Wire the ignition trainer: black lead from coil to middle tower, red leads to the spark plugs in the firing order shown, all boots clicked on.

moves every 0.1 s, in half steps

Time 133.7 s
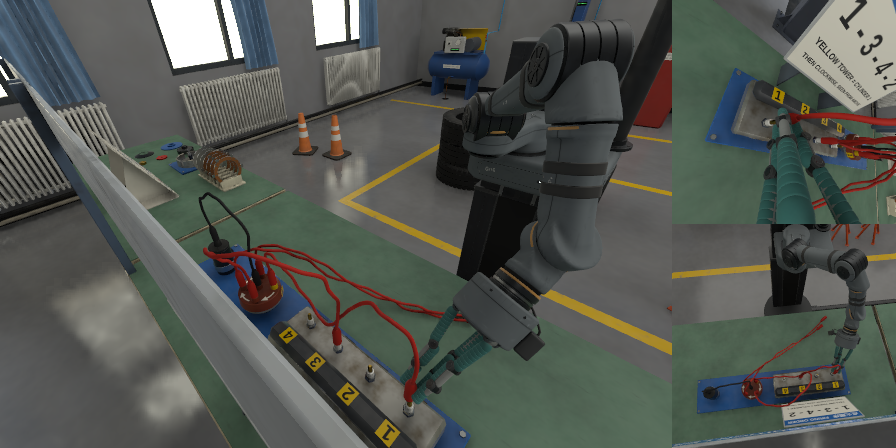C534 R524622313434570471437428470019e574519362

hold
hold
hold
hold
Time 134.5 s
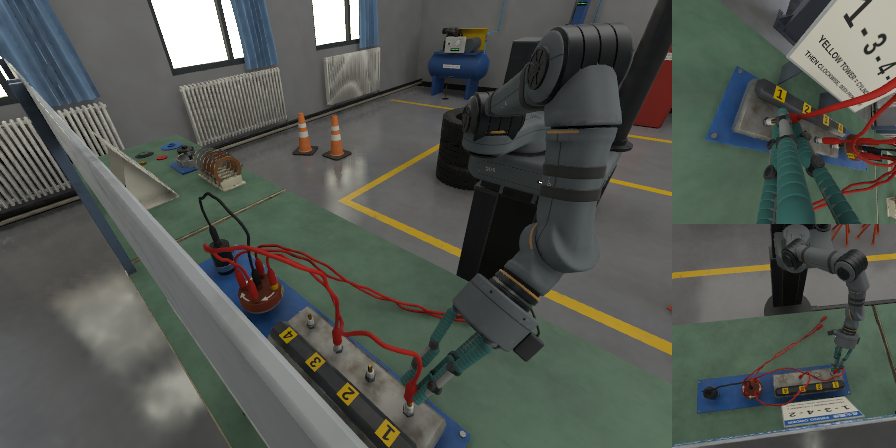C534 R524624313434570471438428469019e574520361

R500516500
R500516500
R500520500
R500524500
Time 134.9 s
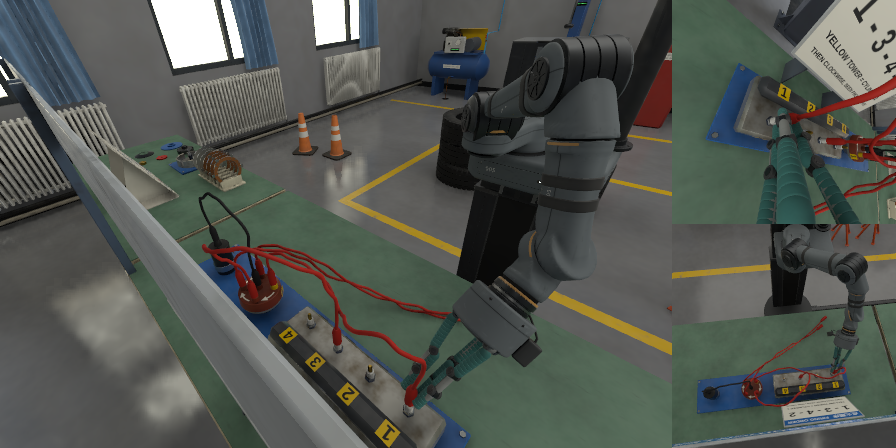C534 R524627313434569471438428469019e574523360

R500532500
R500534500
R498540501
R498542501
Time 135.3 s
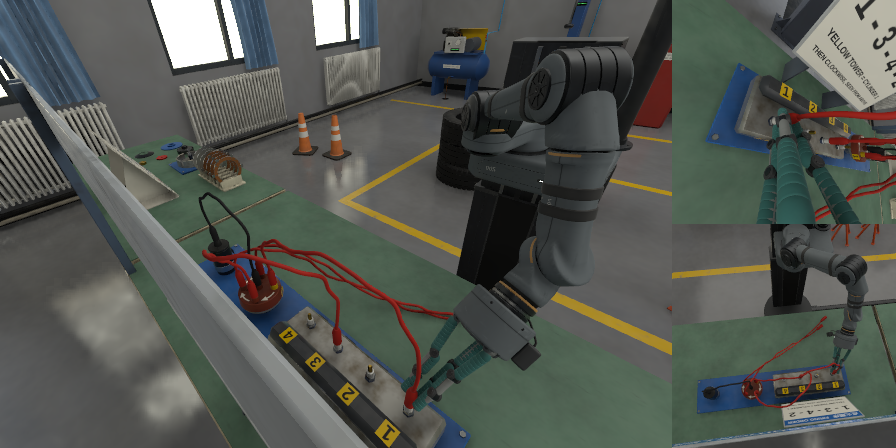C534 R524629313432567470440426471019e575527359

R498538501
hold
R500534500
R500522500
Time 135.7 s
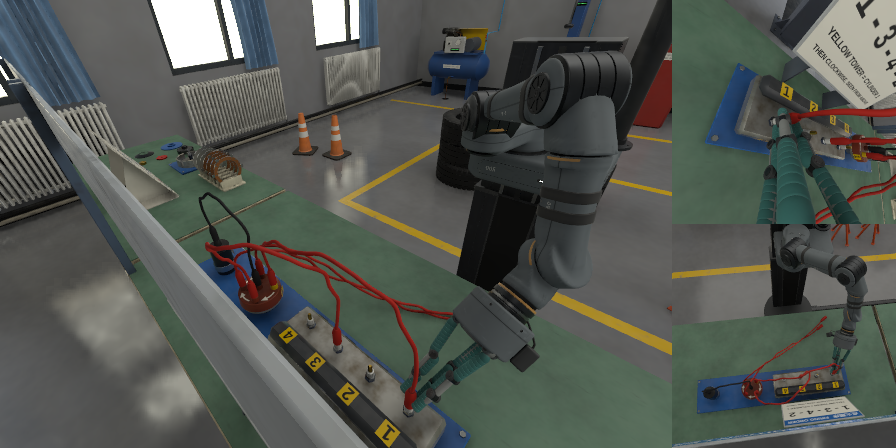C534 R524629313432566469440425472019e575527359

R500510500
R500502500
R500496500
hold
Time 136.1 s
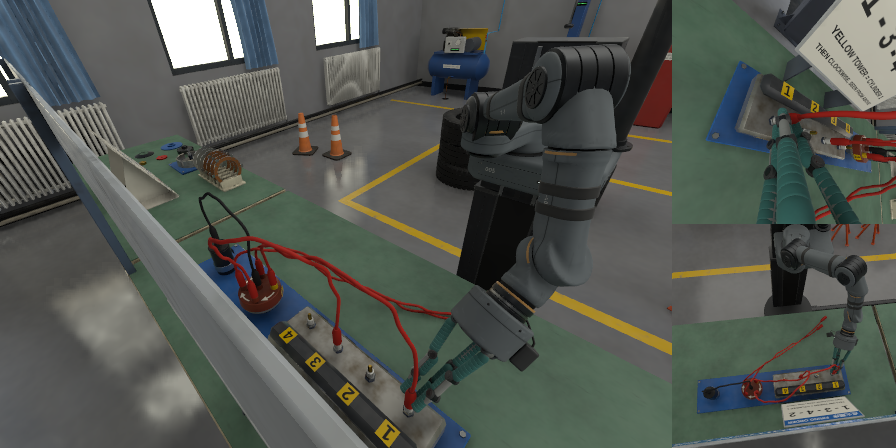C534 R524629313434569471438428469019e574525360

hold
hold
hold
hold
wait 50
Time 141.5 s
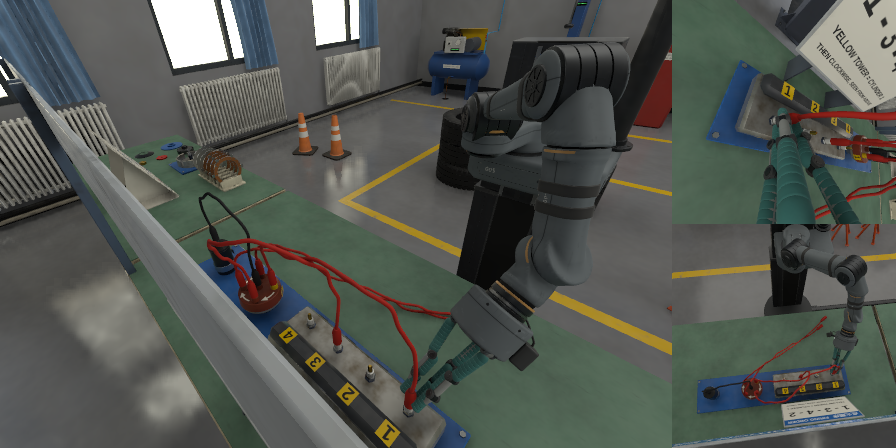C534 R524629313435570471437429468019e574524360

R500496500500500500510
R500496500500500500509
hold
hold
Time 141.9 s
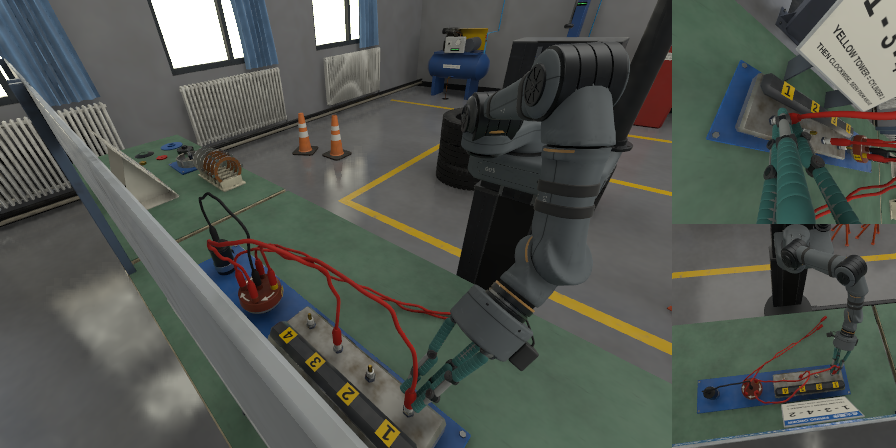C534 R524629313435570471437429468019e574524360

hold
hold
hold
hold
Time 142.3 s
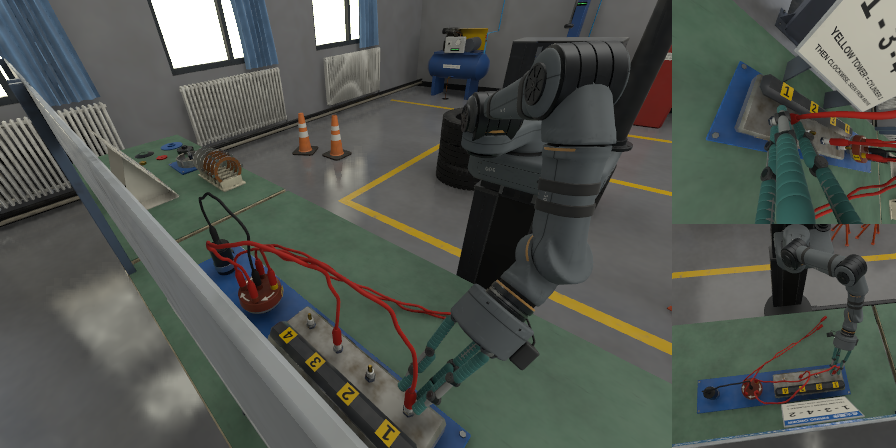C534 R524629313435570471437429468028e574524360

R510492506
R526474511
R543456519499502498500
R551448527500504492500
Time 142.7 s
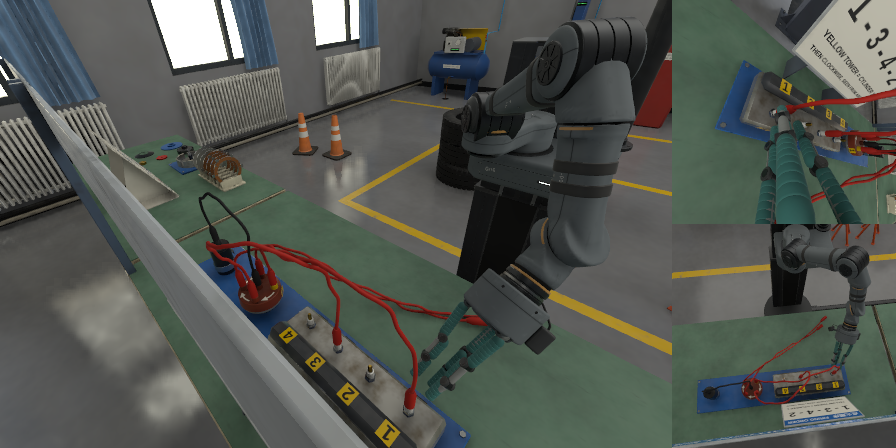C534 R531622316436571471436429469028e577518362

R548452532501506483503
R537464535503510472500
R529476536503512466500
R527482536504512463500
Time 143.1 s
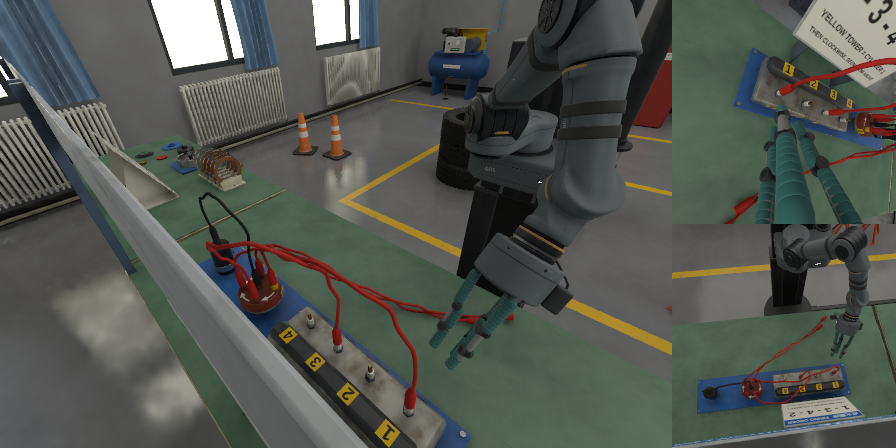C534 R538615323447581475423442473031e578504371

R523484539504512463500
R522486542502512464500
R519492547503512466500
R515496546504512468500
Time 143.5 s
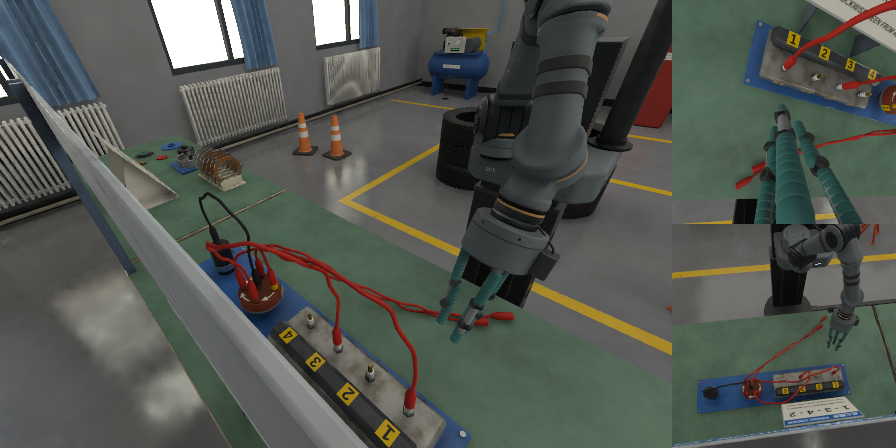C534 R543611334471594482408467480031e575495379

R512496544503512466500
R512498544501510465500
R511502547501510465500
R511504547502512464500
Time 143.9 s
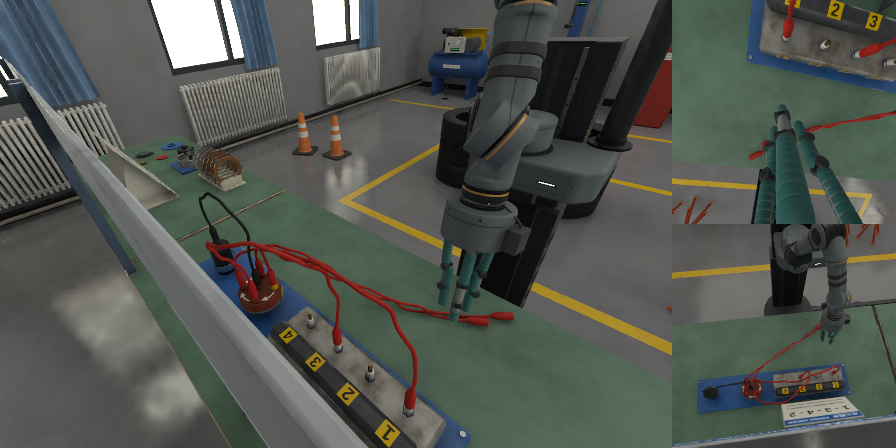C534 R546611344493599485401491488031e567493388

R512508544502512462500
R510510545500510463500
R508512545501510465500
R506516544501512465500
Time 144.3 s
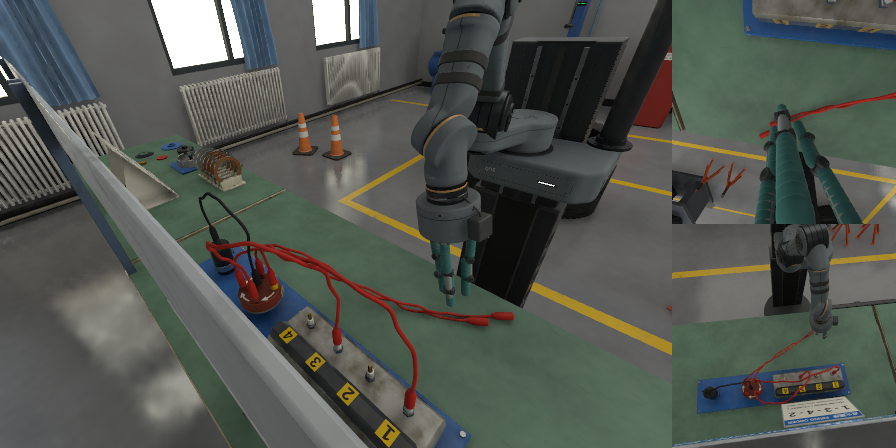C534 R548613354518597486402518496031e556495395

R507520542501512465500
R507522542501512465500
R509524539501512465500
R510528535501512465500
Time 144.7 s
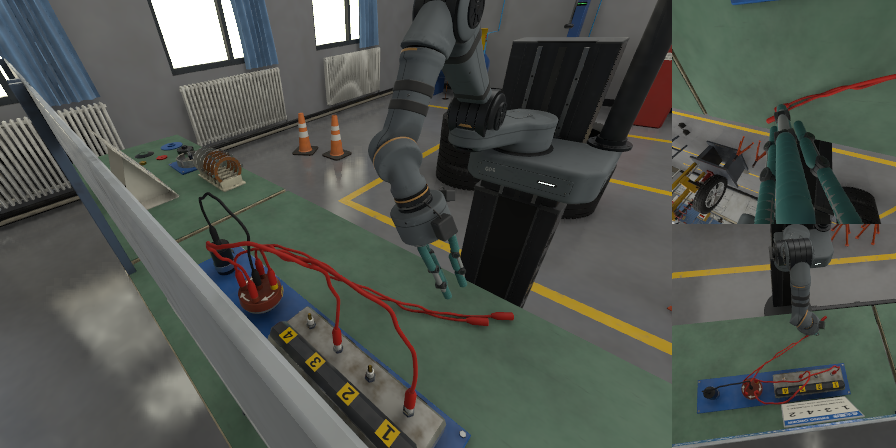C534 R550619362542589484410543505031e542502398

R514532529501512465500
R517536522501512466500
R519538516503512466500
R521540509501510466500
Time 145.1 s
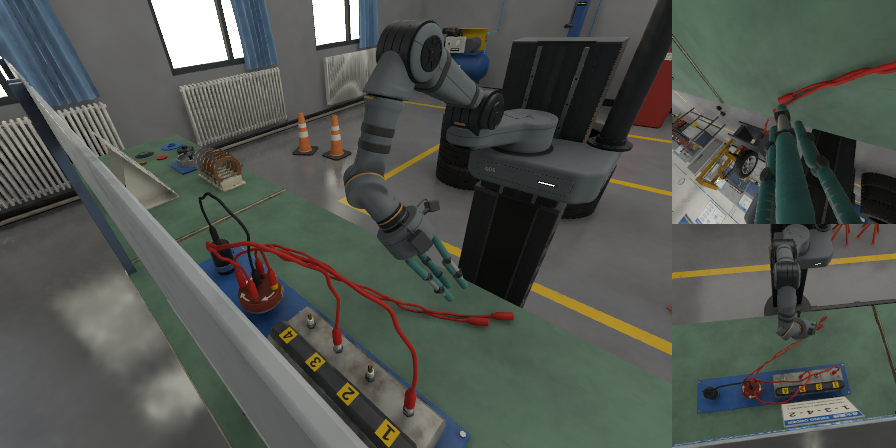C534 R554627367563575481426565513031e528516399

R524544504502510468500
R529550498503510472500
R531552493500508479500
R529550492499504490500
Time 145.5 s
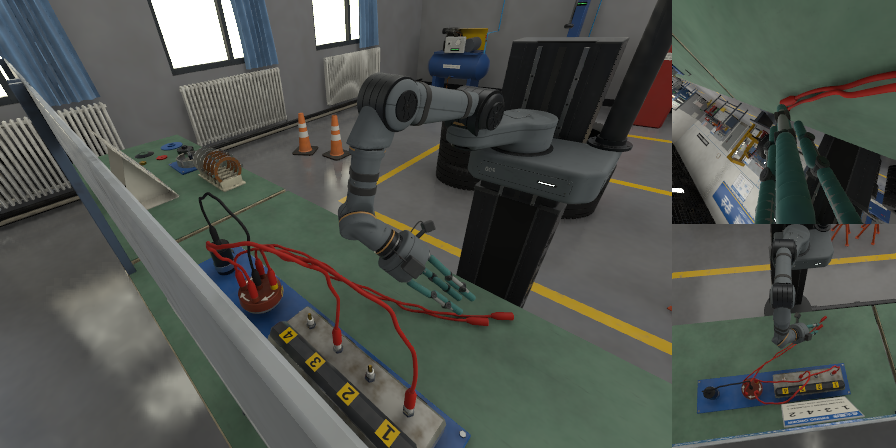C534 R560638366575562477441578518031e520535396

R521540494
R510520497
R502504499
hold
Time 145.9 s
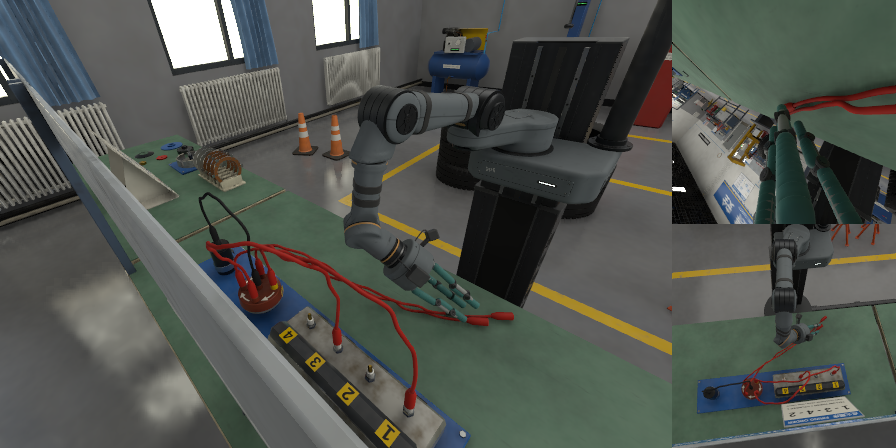C534 R562642366575562477441578518031e519540394

hold
R510508493512500497500
R521516486521498494500
R527522486523496494500
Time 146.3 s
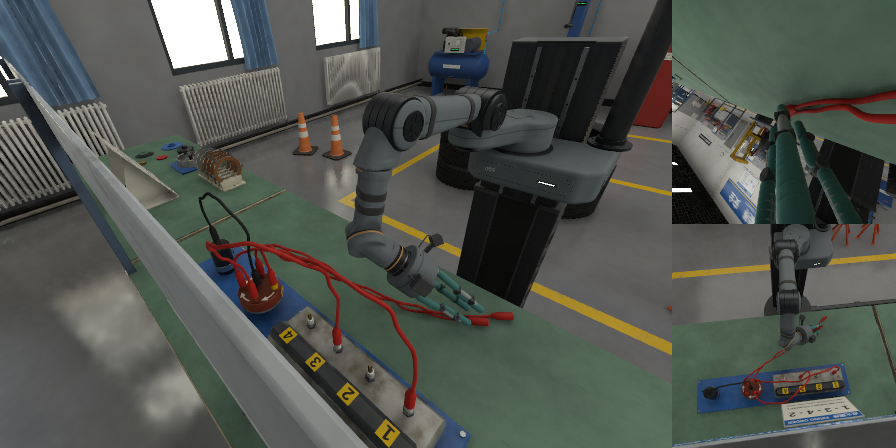C534 R565644364577562484443578525031e521542390

R526522491519496495500
R522518496510498497500
R514512498
R506508500
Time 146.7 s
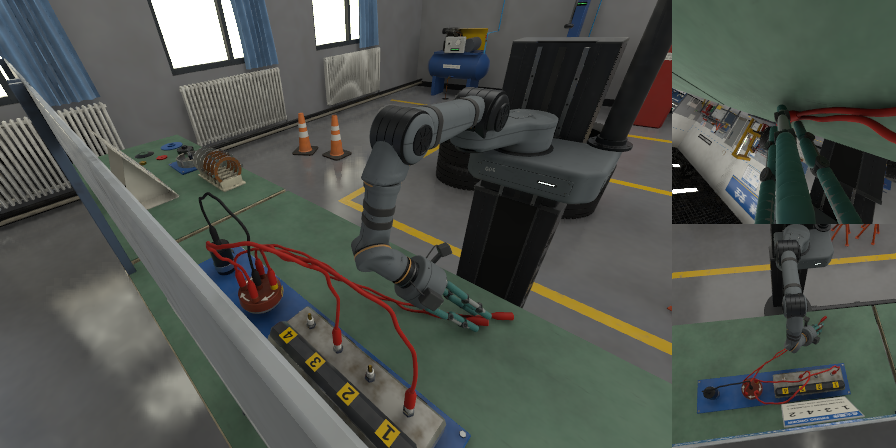C534 R569647363578561489444577530031e524546385

hold
R504504501
R504504501502500499469
hold
hold
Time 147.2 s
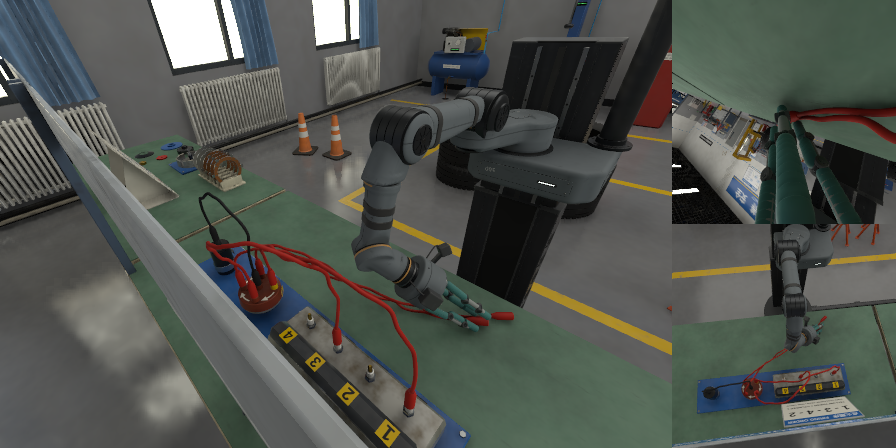C534 R569648363578562489444577530026e524547385

hold
hold
hold
hold
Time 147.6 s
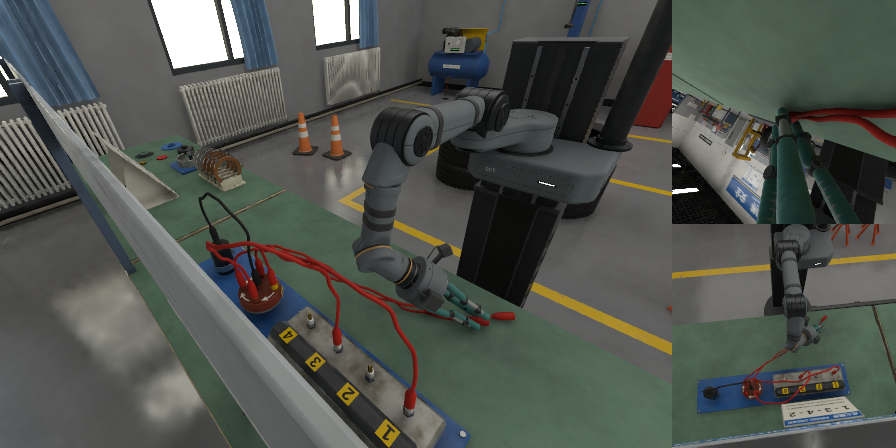C534 R569648363578561489444577530020e524547385

hold
hold
hold
hold
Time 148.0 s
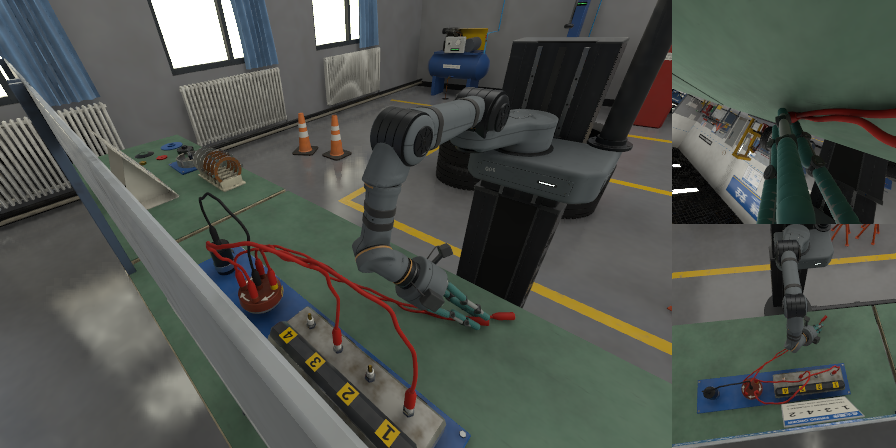C534 R569648363578561489444577530019e524547385

hold
hold
hold
hold
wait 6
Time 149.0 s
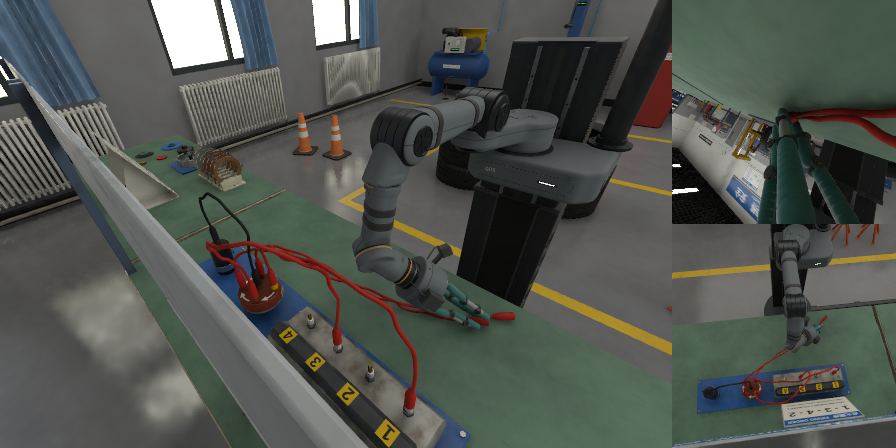C534 R569648363578561489444577530019e524547385

hold
hold
hold
hold
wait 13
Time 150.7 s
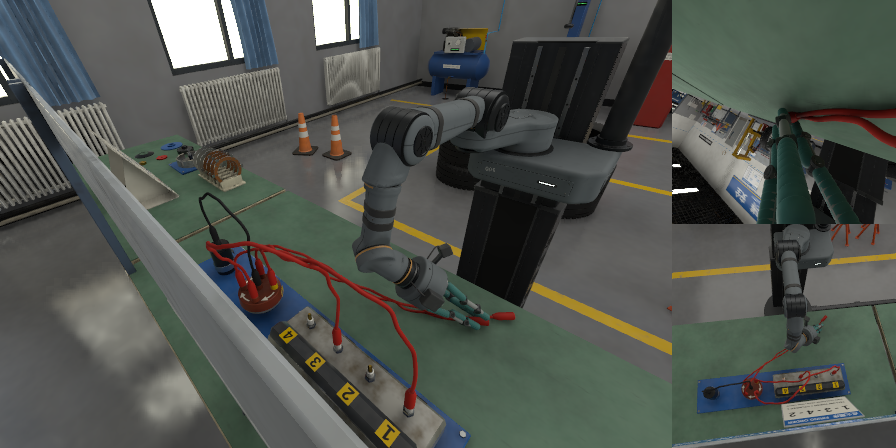C534 R569648363578561489444577530019e524547385

hold
hold
hold
hold
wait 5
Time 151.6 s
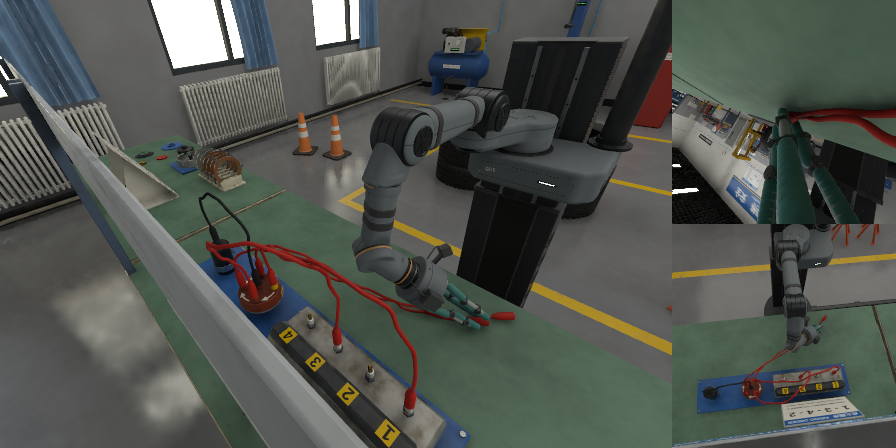C534 R569648363578561489444577530019e524547385

hold
hold
hold
R500496500
R500490500
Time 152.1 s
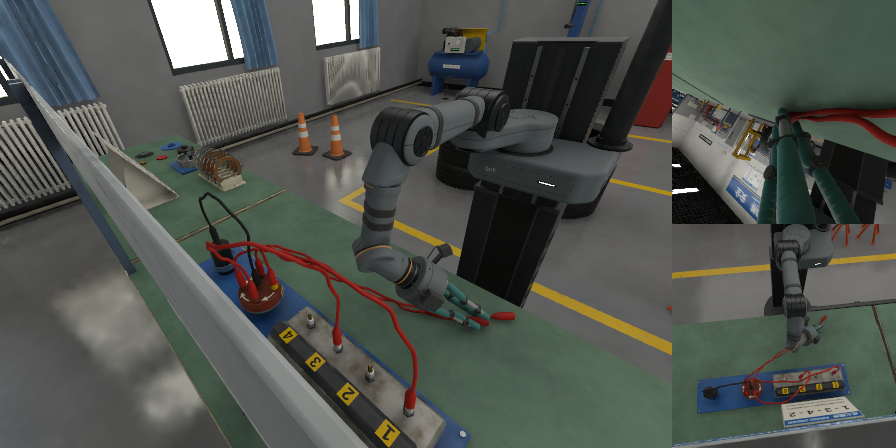C534 R569648363578561489444577530020e524547385

R500478500
R500468500
R500470500
hold
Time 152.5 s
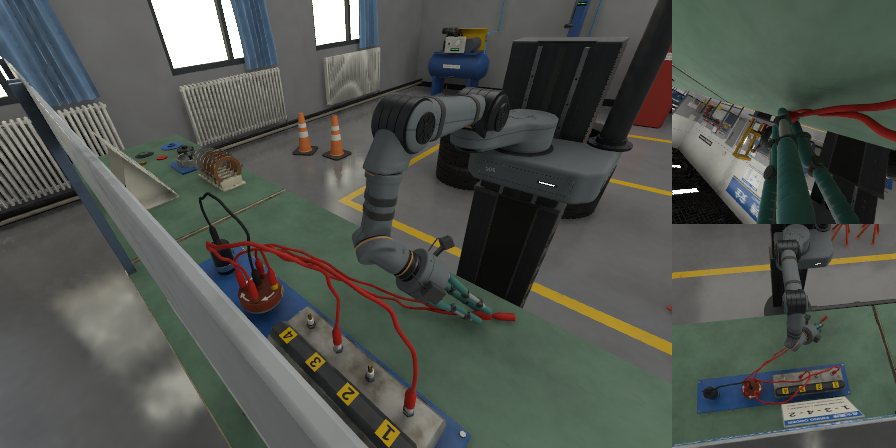C534 R569642363578562489443577530020e525541386

hold
R500500500
hold
hold
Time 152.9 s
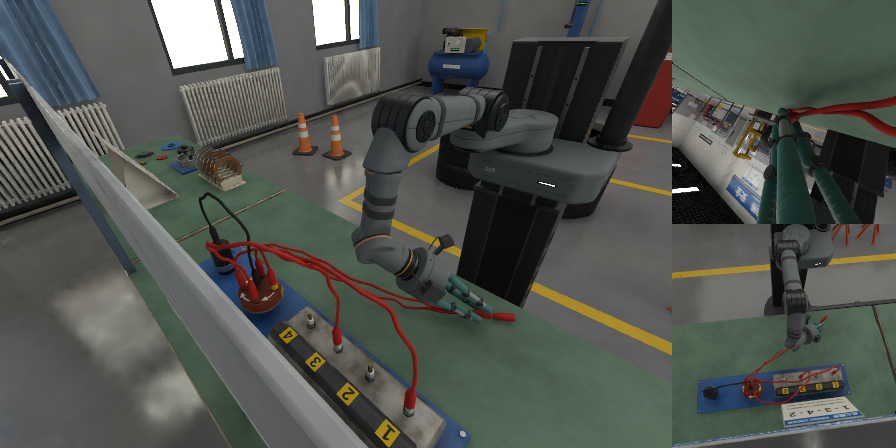C534 R569641363578561489444577530020e525541386

hold
hold
R497498476500508500500
R494494450500516500500
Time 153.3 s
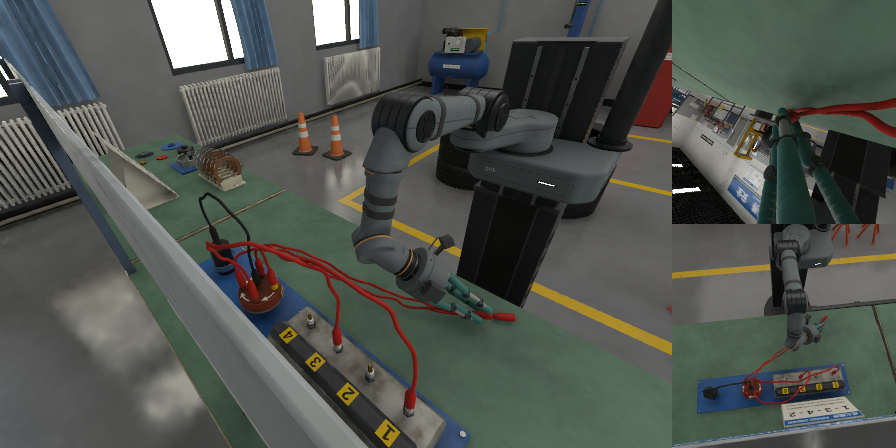C534 R569641362578561488444577531020e525541385

R492492434500524500500
R490492428498530501500
R487492425498534501500
R487490425500536500500
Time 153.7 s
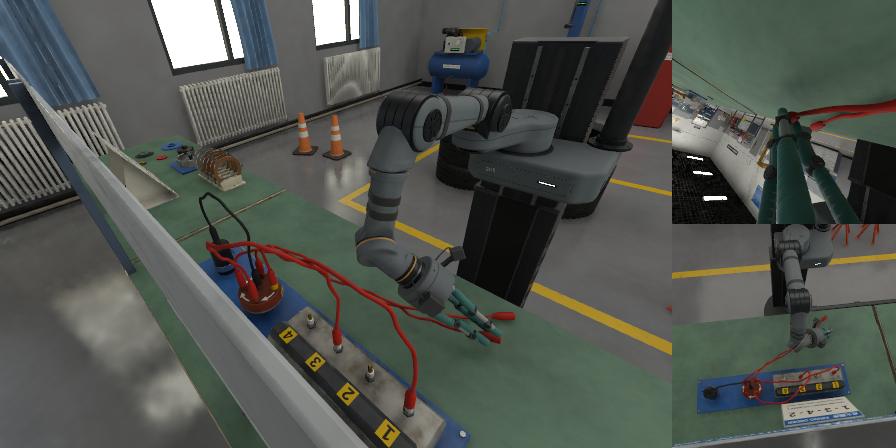C534 R567639345574561471453577542020e527540383

R488482428500534500500
R490472434498532501500
R492462450499528502500
R494456471501520502500
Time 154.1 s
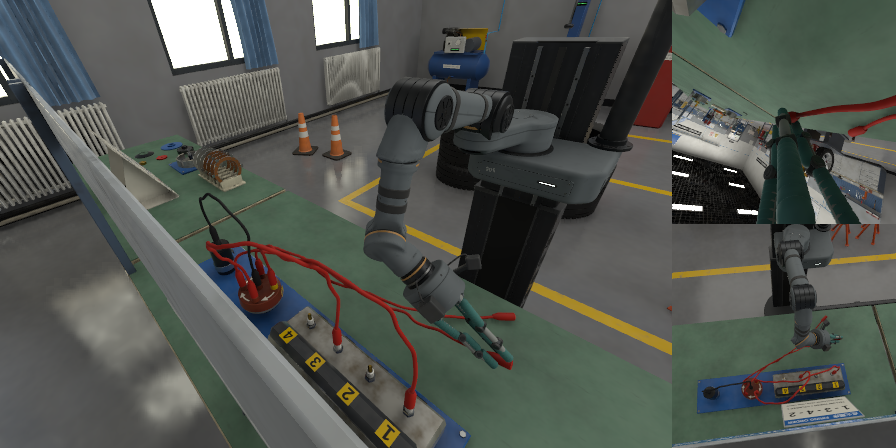C534 R565635333566561456463577552020e530533381

R483454492502508506500
R469456509504496513500
R461460517506488521500
R462464519508484527500
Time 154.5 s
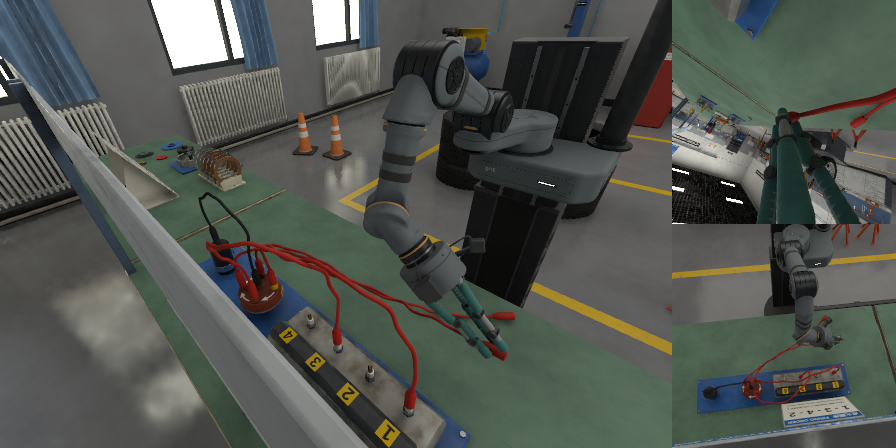C534 R560625332559567455458573554020e534521385

R463466516509484531500
R463468516509484533500
R460470519509484533500
R456472521509484533500
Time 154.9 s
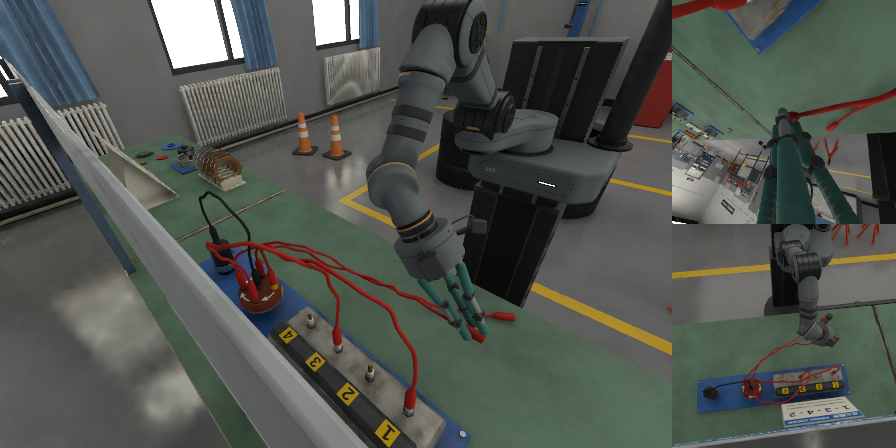C534 R550616336544583466434555552020e541508388

R452476522509484533500
R452478520511484532500
R452480520511484532500
R450482522509484533500
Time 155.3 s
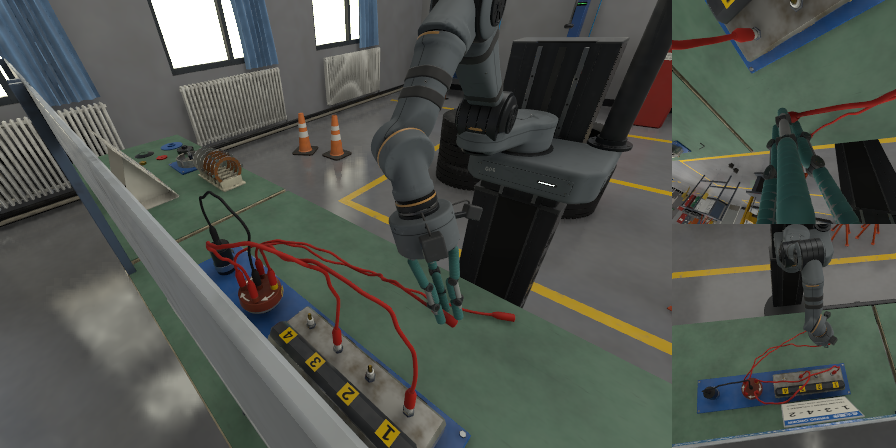C534 R540611340525594476418534546019e548501391

R448484523509484533500
R446486523509484533500
R446488523511484532500
R446490523512484534500
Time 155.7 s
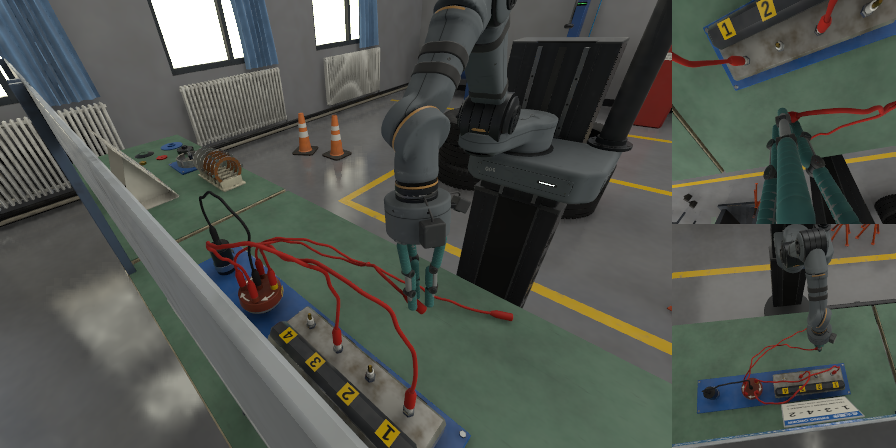C534 R528608345504599483407510536019e552497393

R446494523510484535500
R446494523509486533500
R446496523509486533500
R444498524512484534500
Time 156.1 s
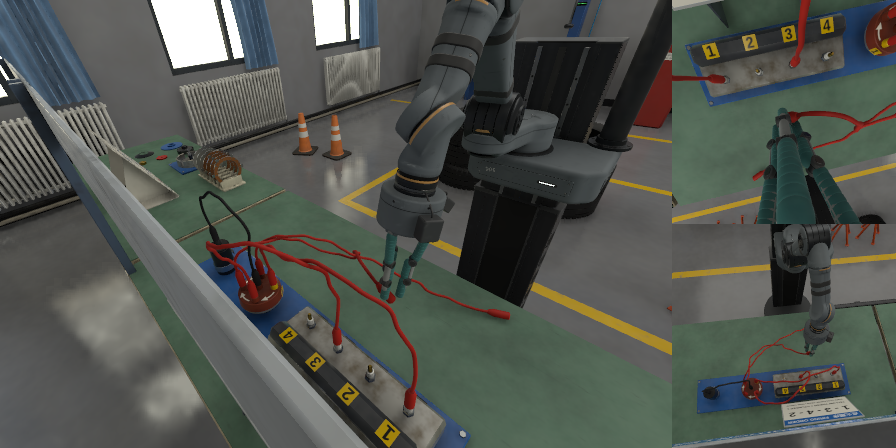C534 R516606350481597488405484525019e556494393

R446498521512484534500
R445498519509486533500
R445502519509486533500e500506492
R447506519509486533500e488512495
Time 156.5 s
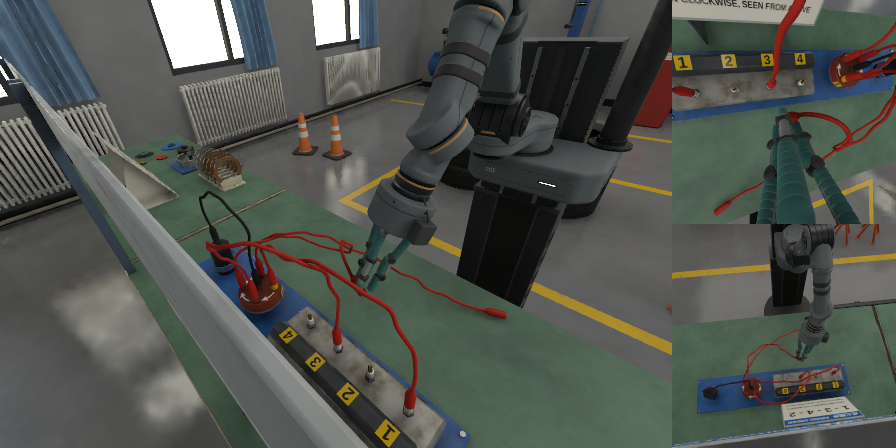C534 R504606354459591491409460513019e557494391

R447508517509486533500e482518495
R446512513509484533500
R444516509509484533500
R446522507507484533500
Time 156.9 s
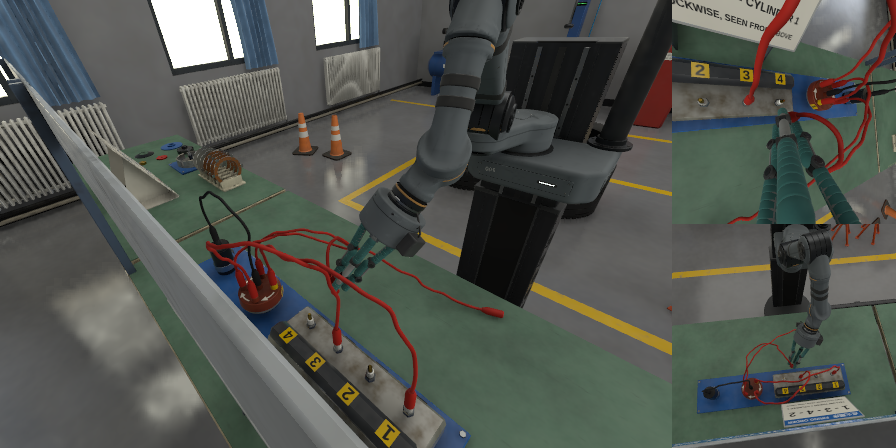C534 R493609358439579491421439499019e553500390

R447536502506486528500
R448550498503490520500
R456552498
R466542499501498504500
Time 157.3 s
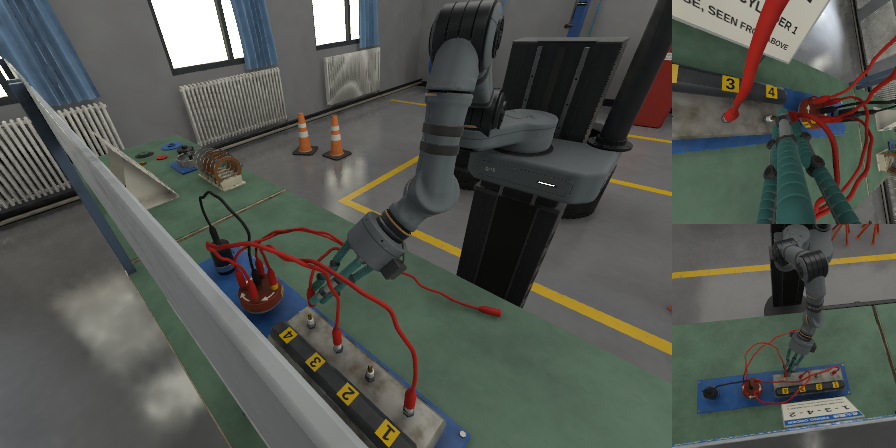C534 R482618357429570489431428492019e545513385

R482524501
hold
hold
hold
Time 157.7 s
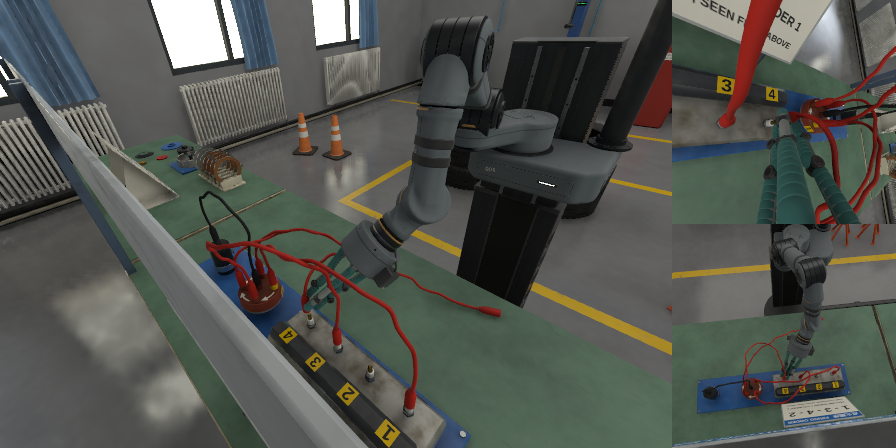C534 R479621357428569489432428492019e543516384

hold
hold
R501502502
R502510501
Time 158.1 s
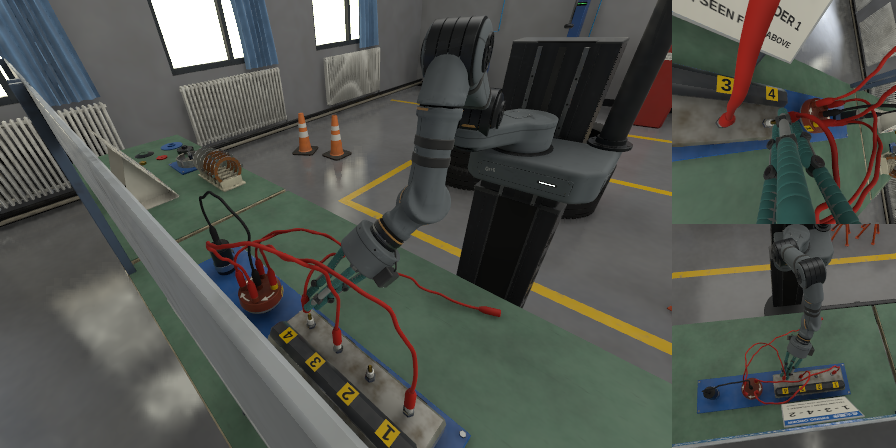C534 R480621357429569489431428491019e543516384

R505518503499502502500
R504518501
R502516501
R500516500
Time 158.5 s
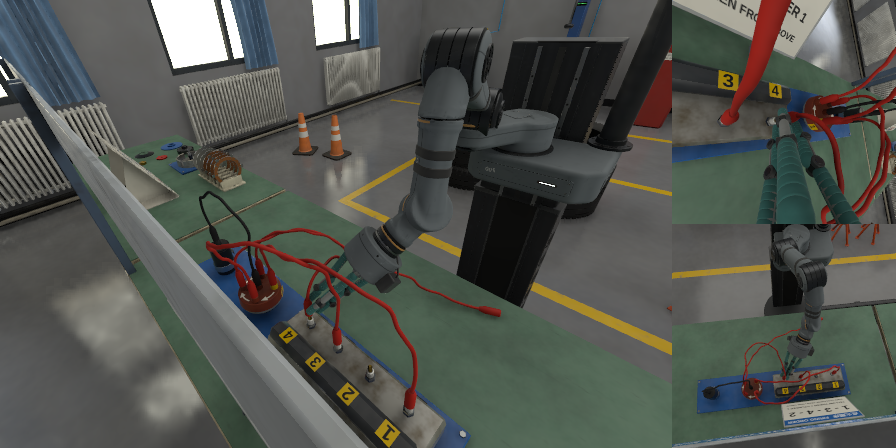C534 R480625358428568489432427493019e543519383

R500520500
R500524500
R500532500
R501534502
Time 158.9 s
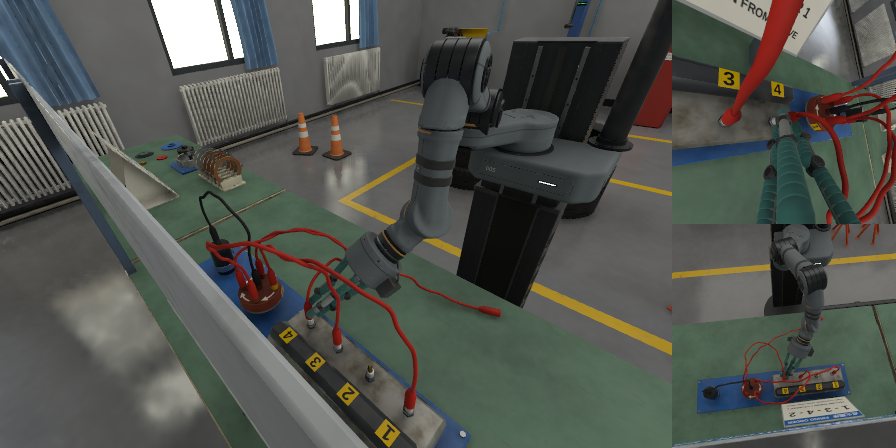C534 R480628358426566489434425494019e542523381

R501540502
R501542502
R500536500
hold
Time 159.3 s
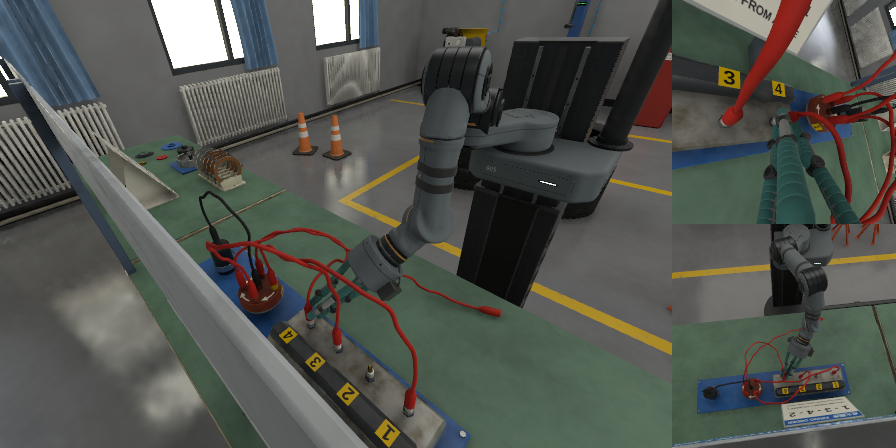C534 R480629358424565488436424495020e542526380

hold
R501524502
R501512502
R500504500
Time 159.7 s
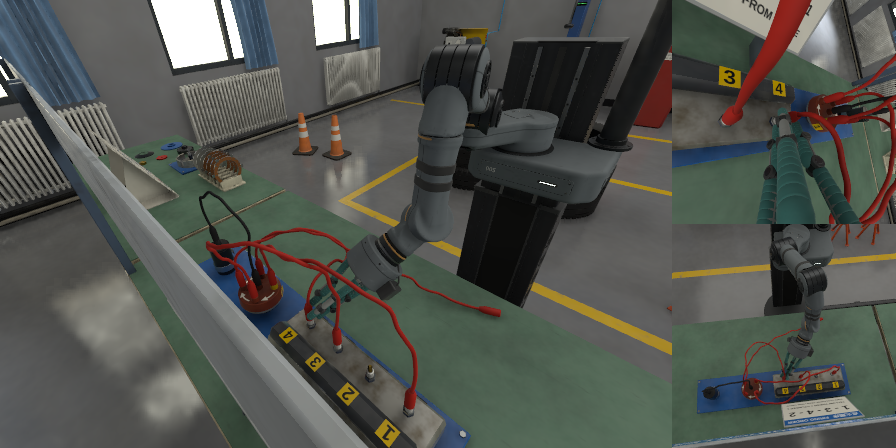C534 R480629358426566489434425494019e542524381

R500498500
R500496500
hold
hold
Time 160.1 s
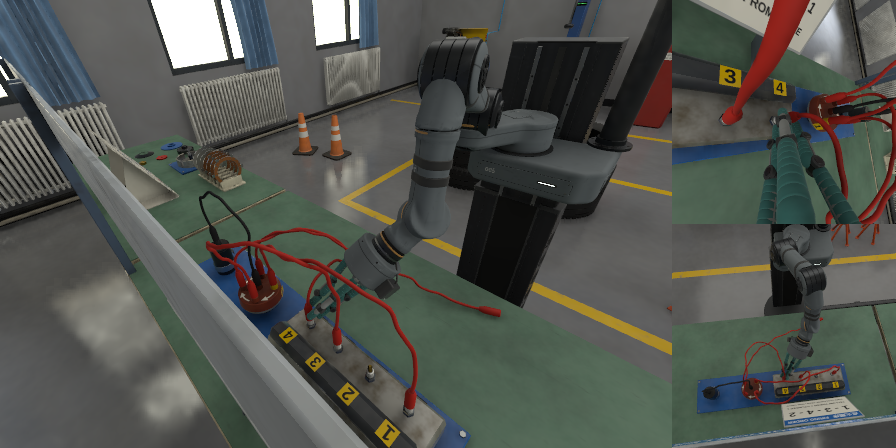C534 R480629358428568489432427493019e542522382

hold
hold
hold
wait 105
R500498500498500501510
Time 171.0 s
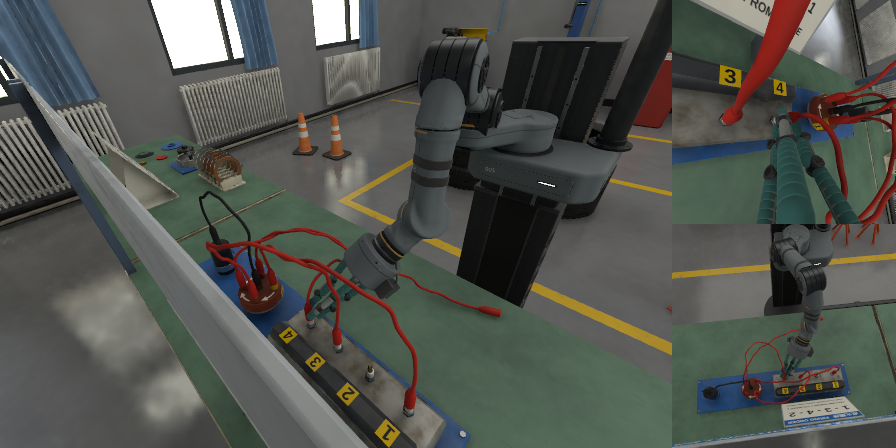C534 R480629358428569489432427493019e542522382

R500498500498500501509
hold
R502502501
R505498503
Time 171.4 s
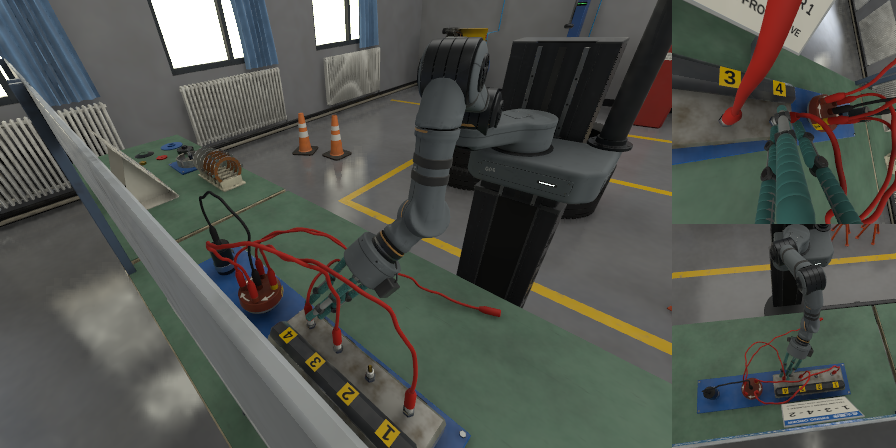C534 R480628358428568489432427493028e542522382

R519482503
R539466506
R558452509501502496500
R567448510501504487503
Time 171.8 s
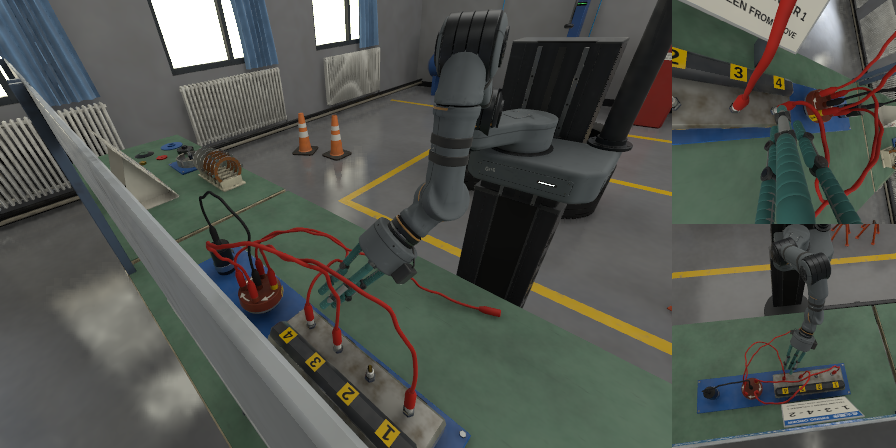C534 R490620359430570489430429494029e548514383

R566456513498506478500
R560468514496508470500
R559478517497510466500
R563484516496510464500
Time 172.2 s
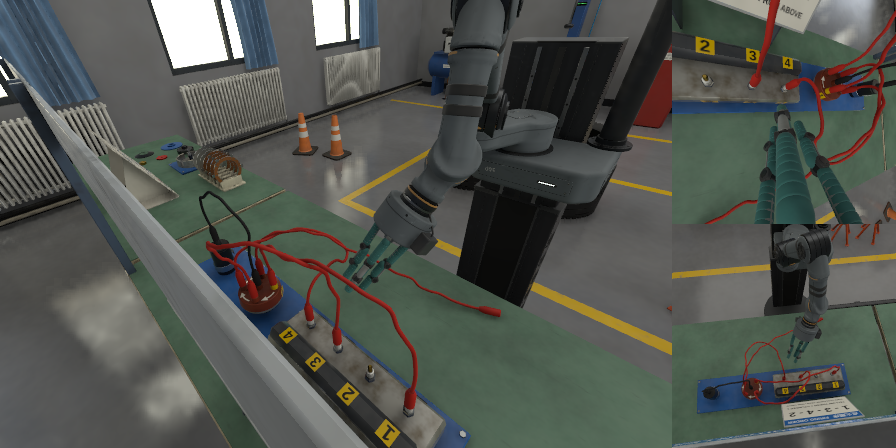C534 R503613363446584490416446500031e554500391

R564488515496510464500
R563490516496508464500
R555494512496508470500
R544498509497506476500
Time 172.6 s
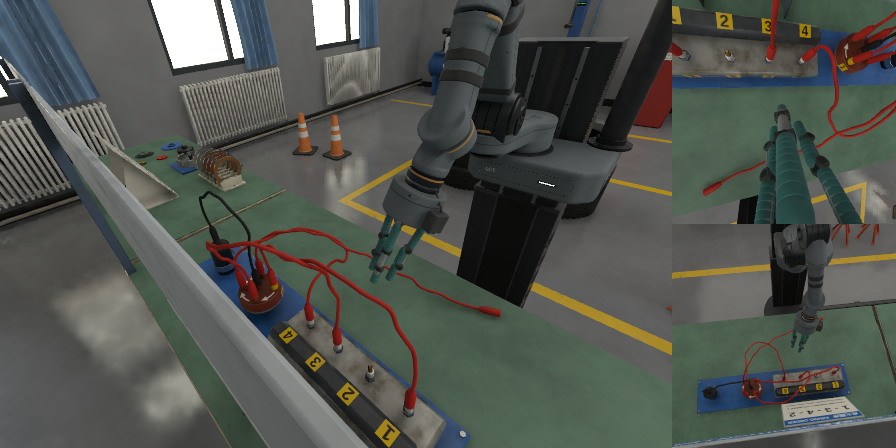C534 R516611366466594490406467507031e559491397

R538500510498506478500
R540502510495506476500
R549504513496506472500
R558506513495506468500
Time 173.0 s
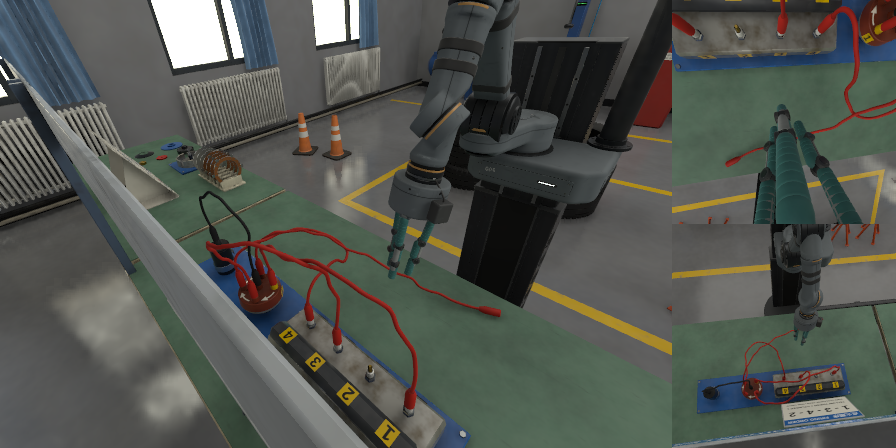C534 R524611368481598490402482512031e559490401

R564508513495508466500
R566510515494508464500
R566512515494508462500
R564514515494510462500
